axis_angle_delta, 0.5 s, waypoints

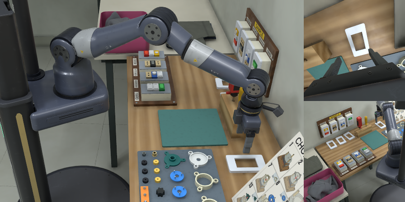R 464 -505 92, -1 2 -100, -43 -90 -1, 87. Base. Camera -271 -1237 943, 38 72 -58, 89 -46 2

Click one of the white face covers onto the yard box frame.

position: 0.9 -3.1 -4.5; rotation: -0.82 -0.29 -0.49 0.8
base: 0.0 -0.1 0.0
